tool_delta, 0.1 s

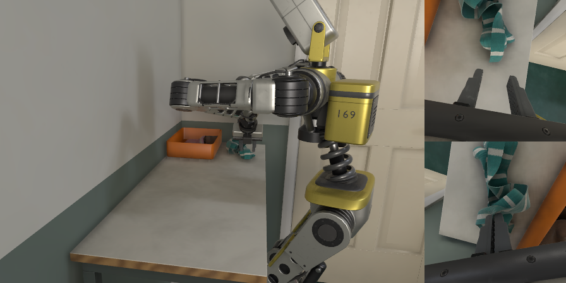R 139 320 1397, 0 100 0, -92 0 -39, 2. L 148 354 1209, 9 82 57, 99 0 -15, 38. Base. Camera 1227, 0 26 96, 100 -2 0

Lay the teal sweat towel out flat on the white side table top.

R487504485500500517502 L500500500 B500500500
